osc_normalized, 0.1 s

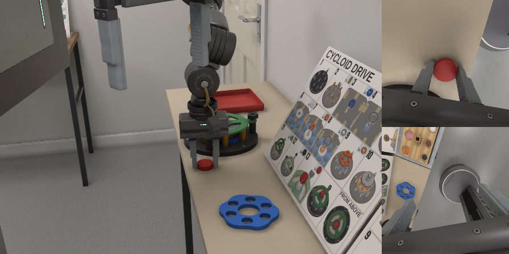R 394 -204 378, 0 0 -100, -66 -76 0, 110. L 390 266 15, 0 0 -100, -99 -15 0, 39. Base. Camera 491 -701 511, -12 91 -38, 99 11 -5

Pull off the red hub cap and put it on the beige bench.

[0.000, 0.000, 0.000, 0.000, 0.000, 0.000, -1.00, 0.005, 0.001, 0.000, 0.000, 0.000, 0.000, -0.01, 0.000, 0.000, 0.000]
